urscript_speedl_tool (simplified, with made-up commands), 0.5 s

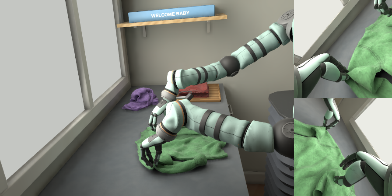R 16 452 943, 0 100 0, -88 0 -48, 30, tips 13 18 104, 18 61 105, 3 61 106. L -23 472 734, 0 100 0, 98 0 -19, 0, tips 12 -31 106, 17 -42 105, 5 -42 105. Base. Camera 1290, -3 32 95, 100 9 0

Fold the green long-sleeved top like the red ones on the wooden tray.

right: speedl(in_tool([-0.040, -0.047, -0.053, 0.00, 0.00, 0.00]), a=5)
right: rq_move(161)
right: set_thumb([0.000, 0.000, 0.000])
right: set_index([0.000, 0.000, 0.000])
right: set_middle([0.000, 0.000, 0.000])
left: speedl(in_tool([0.000, 0.000, 0.000, 0.00, 0.00, 0.00]), a=5)
left: rq_move(255)
left: set_thumb([0.000, 0.000, 0.000])
left: set_index([0.000, 0.000, 0.000])
left: set_middle([0.000, 0.000, 0.000])
set_base([0.000, 0.000, 0.000])
